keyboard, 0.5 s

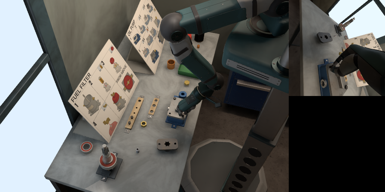R 156 1122 814, -10 98 19, -92 -2 -38, 2, tips 15 34 124, 16 57 126, 7 45 63. Camera 1207, -2 77 64, 100 2 0

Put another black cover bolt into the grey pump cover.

> f10 x2
